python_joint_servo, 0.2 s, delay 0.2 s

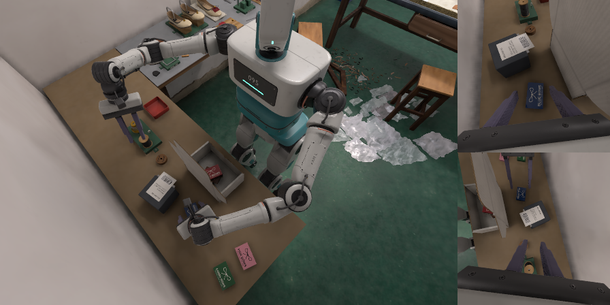R joints 84 40 -57 85 -96 101 -27, 560 -208 273, 19 23 -96, 93 -36 9, 34. L joints 68 24 -65 55 -84 80 -72, 584 93 75, -6 -54 -84, -99 11 0, 84. Torso joints 373. Base. Camera 587 391 990, -28 -37 -88, -73 68 -5
right.servo_j([1.458, 0.694, -0.991, 1.475, -1.671, 1.769, -0.478])
right.gripper.move(0.034)
left.servo_j([1.187, 0.417, -1.132, 0.963, -1.471, 1.392, -1.263])
left.gripper.move(0.084)
torso.move(0.373)
base.move(0.000, 0.000, 0.000)

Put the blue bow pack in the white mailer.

left.servo_j([1.142, 0.385, -1.146, 0.913, -1.485, 1.341, -1.306])
